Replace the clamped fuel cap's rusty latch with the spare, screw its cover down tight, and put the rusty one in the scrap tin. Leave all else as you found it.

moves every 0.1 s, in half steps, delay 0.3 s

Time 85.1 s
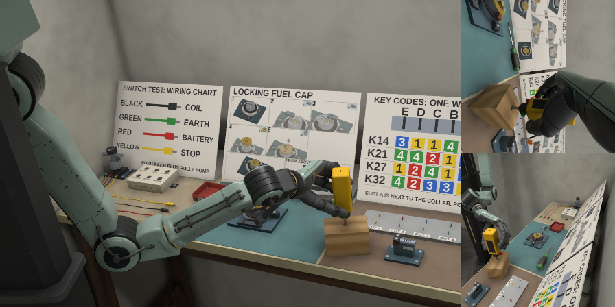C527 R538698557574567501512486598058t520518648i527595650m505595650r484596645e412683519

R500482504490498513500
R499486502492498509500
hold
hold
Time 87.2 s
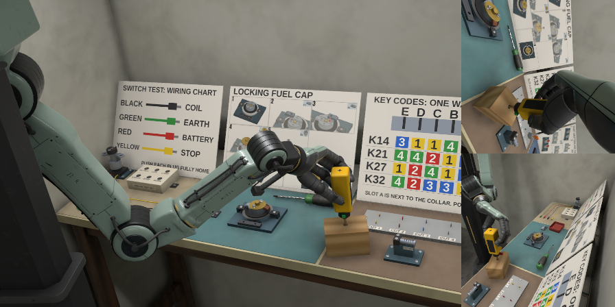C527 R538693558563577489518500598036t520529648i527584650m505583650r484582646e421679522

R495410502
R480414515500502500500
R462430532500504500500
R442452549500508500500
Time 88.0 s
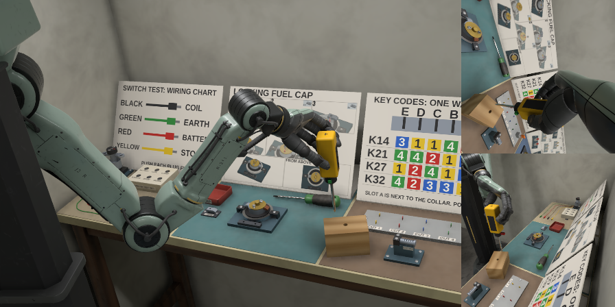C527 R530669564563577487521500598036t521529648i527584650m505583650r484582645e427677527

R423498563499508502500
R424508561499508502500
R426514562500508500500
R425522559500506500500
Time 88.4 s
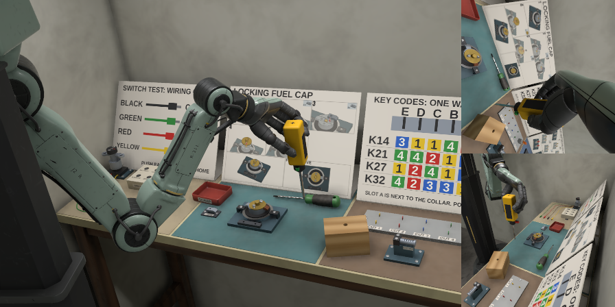C527 R515667576562576483526500596036t521529648i527584650m505583650r484582646e417680532

R426528560500506500500t499533489i500480494
R431528555500506500500
R437528551499506502500
R457528534
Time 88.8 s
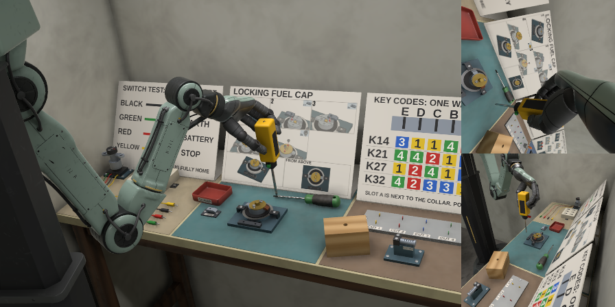C527 R496670591560577478533501594036t521529648i527584650m505583650r484582646e407683535

R478528517500502500500
R493516506
hold
hold
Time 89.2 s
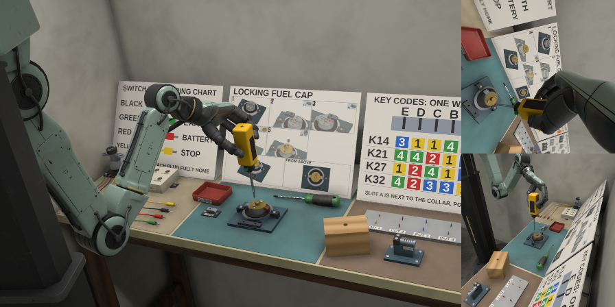C527 R483676601559577475537502593036t521529648i527584650m505583650r484582646e399684535

hold
R498498499t498533489r500494498
hold
hold
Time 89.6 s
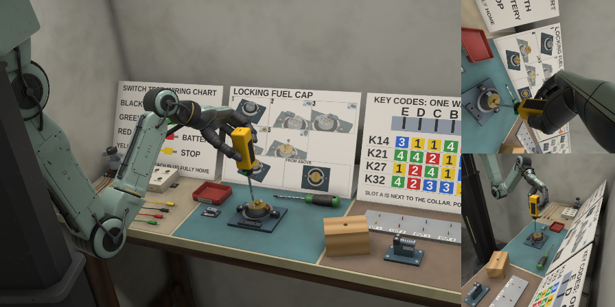C527 R482679602559577475538501593036t521529648i527584650m505583650r484582646e397684534

hold
R503506499
R505514498501500503500
R503510499
hold
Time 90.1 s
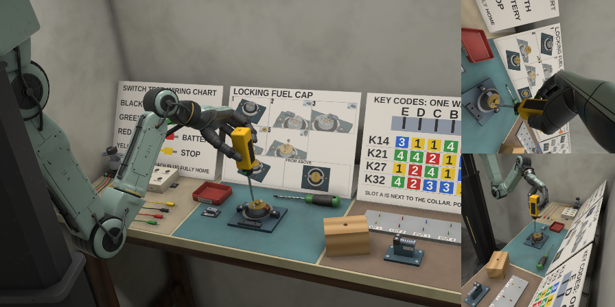C527 R482679602559577475538501593036t520528648i527583650m505583650r484582645e397685534

hold
hold
hold
hold
hold
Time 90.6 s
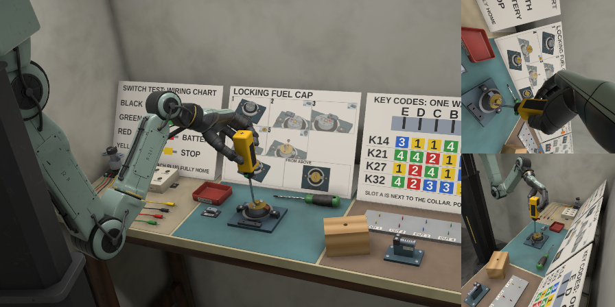C527 R482681601558577475538502593036t520528648i527583650m505583650r484582645e397685534

hold
R499500502
R499506502
R498512499
R498508499
R498506499
hold
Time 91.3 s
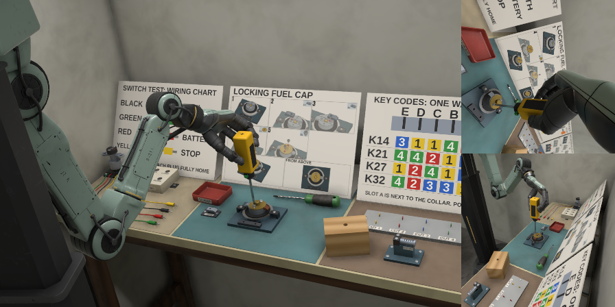C527 R482682602558577475538502593036t520528648i527583650m505583650r484582645e397685533

hold
R500508500
hold
R501512498499500502500
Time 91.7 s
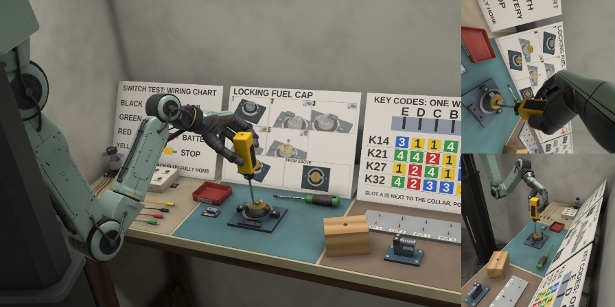C527 R482682602559577475538501593036t519528648i527583650m505583650r483582645e396685533

R501516498
hold
R501516498
hold
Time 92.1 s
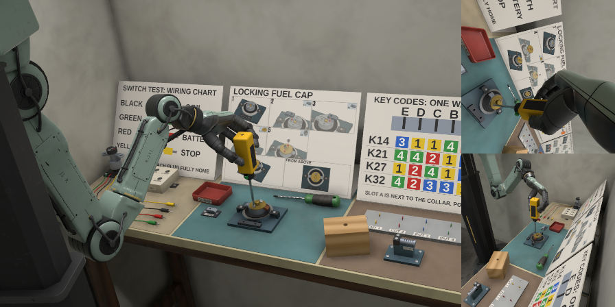C527 R482683602559577476538500593036t518528648i527583649m505583649r483582645e396685533

Rt502533490i500482495m500491498r501494498
hold
hold
hold
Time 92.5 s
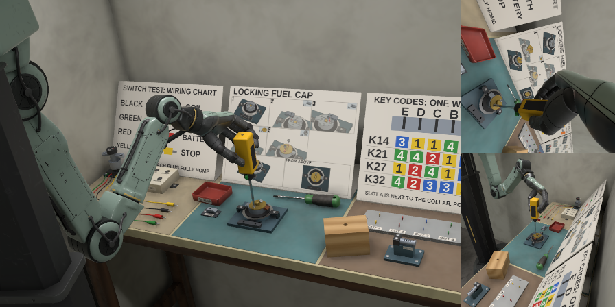C527 R482683602559577476538500593036t517528648i527582649m505583649r483582645e396685532

hold
hold
R501514498
hold
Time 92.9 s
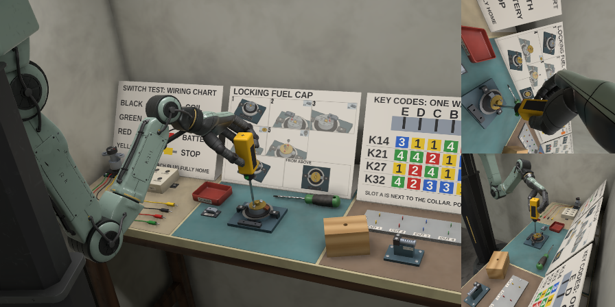C527 R482683602559577476538500593036t517528648i527582649m505583650r483583645e396685532

R499514497t503534490
hold
R501514498
hold
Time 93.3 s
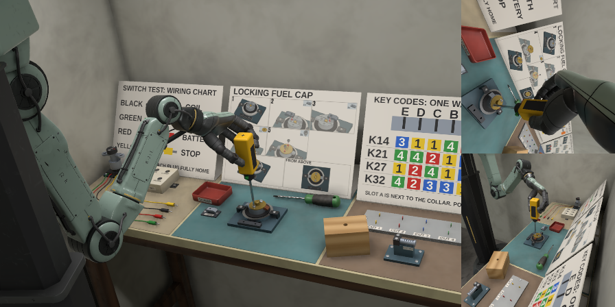C527 R482683602559577476538500593036t517528648i527582649m505583650r483583645e396685532

R501514498
hold
Rt504534489
hold
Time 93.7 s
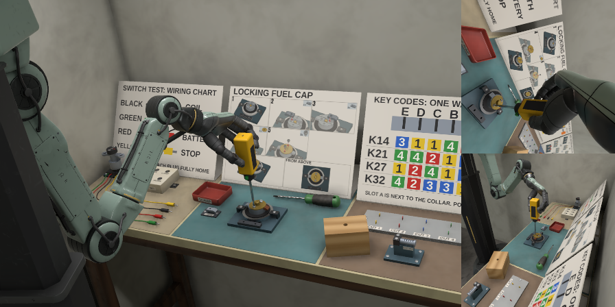C527 R482683602559577476538500593036t518528648i527582649m505583650r483583645e396685532

R501512498
R501506498
R501498498
R500492500
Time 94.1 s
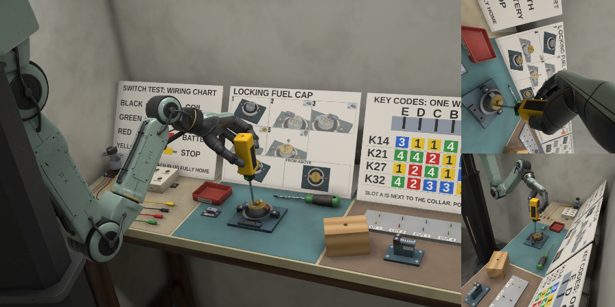C527 R482683602559577476538500593036t518528648i527582649m505583650r484582645e396685532

R500488500
R500480500
R504476495
R518476484500496500500
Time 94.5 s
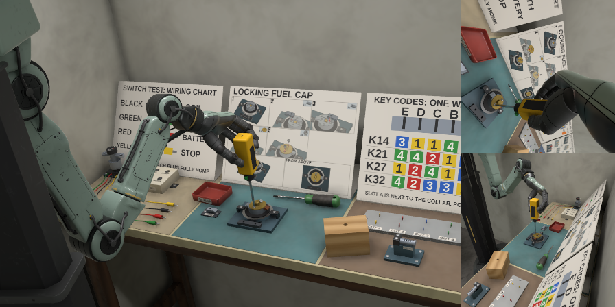C527 R482683602558578475538501593036t520528648i527583649m505583650r484582645e396685533

R535474469500494500500
R554466456500492500500
R565458445500490500500
R569456441500488500500
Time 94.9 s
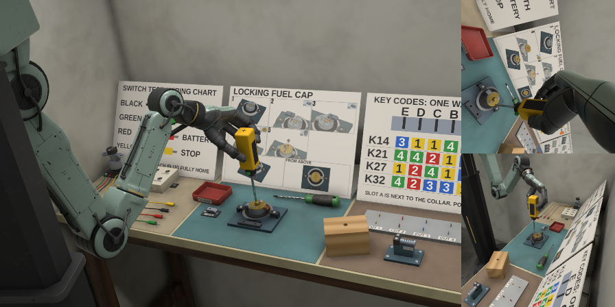C527 R485678599558578476536502593036t520528648i527583649m505583650r484582645e399684534

R571460441500488500500
R574470438500488500500
R577482437498488499500
R578492436498488499500
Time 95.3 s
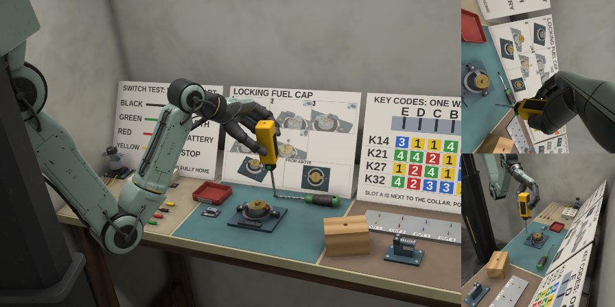C527 R498671589560578481529501596036t520528648i527583649m505583650r484582645e408682535

R578502436501486498500
R578508436501486498500
R575512437500488500500
R572514439500488500500
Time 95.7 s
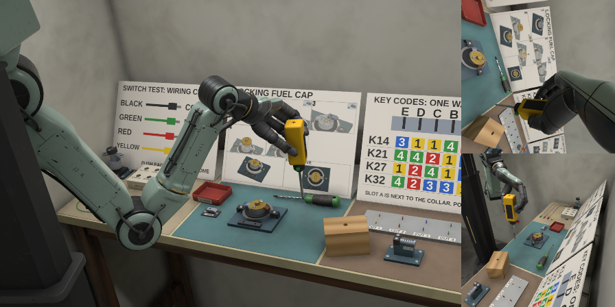C527 R517667574562578488518502598036t520528648i527583649m505583650r484582645e421679531

R562518448498490499500
R539522465499494497500
R516522483
R504512495
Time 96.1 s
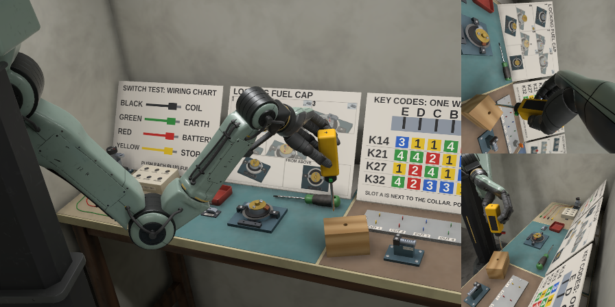C527 R534670561562578494507501600036t520528648i527583649m505583650r484582645e432675525

R498502499500500500500
R497498501
hold
hold
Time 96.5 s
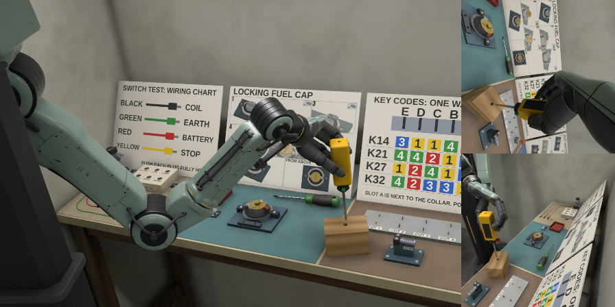C527 R538674558563577495506501600036t520528648i527583649m505583650r484582645e433674522

hold
hold
hold
R498510499
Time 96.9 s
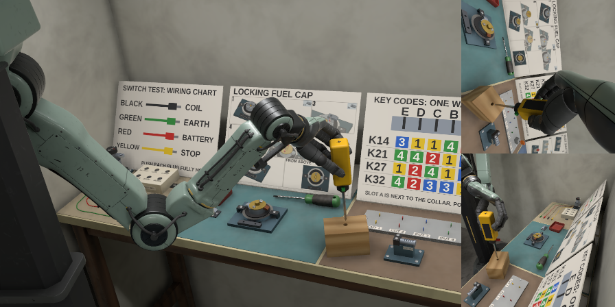C527 R538674558563578496505501600036t520528648i527583649m505583650r484582645e433674522

R497522501499500502500
R497530501
R499536502t500534489
R498548499
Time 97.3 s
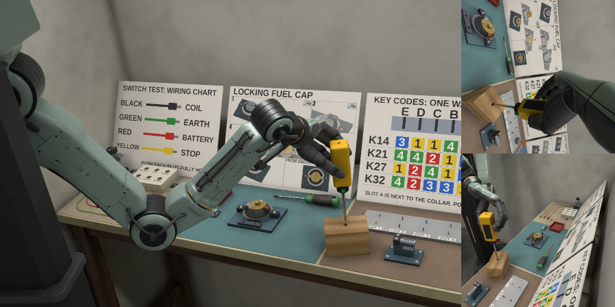C527 R538676558563578495505501600036t520528648i527583649m505583650r484582645e433674522

R498556499
R498550499
R498536499
R498516499
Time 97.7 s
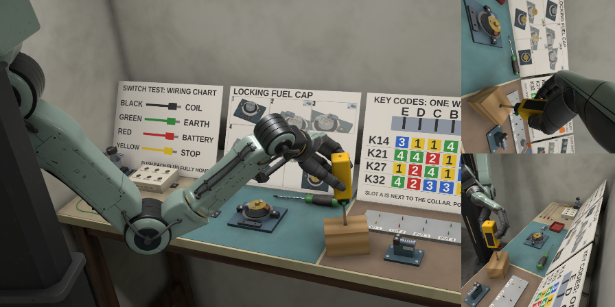C527 R538686558562578495505502600036t520528648i527583649m505583650r484582645e430676522

hold
hold
hold
hold
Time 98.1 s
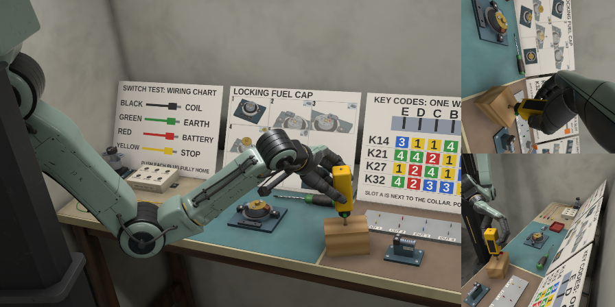C527 R538692558562578495505502600036t520528648i527583649m505583650r484582645e426677522

R500502500t500526493i500486497m500494498r501496499
Rt500509498i500495499m500498499r500499500
Rt500499500i500501500m500501500r500501500
R497498501
R497500501t499500500m500501500r500501500
Rt499500500i500501500m500501500r500501500
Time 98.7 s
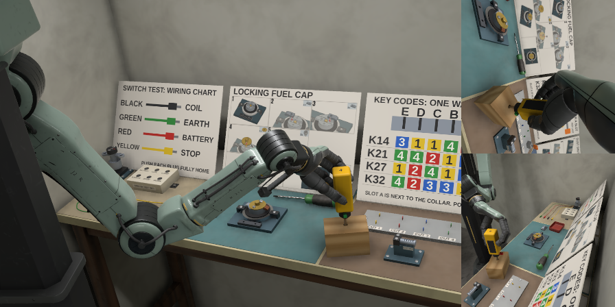C527 R538693558562578495505502600038t520527648i527584650m505583650r484582645e426677522

Rt499498500i500503500m500503500r500503500
Rt499494500i500507500m500506500r500508500
Rt500491500i500510500m500509500r500511500
Rt500490500i500511500m500511500r500512500
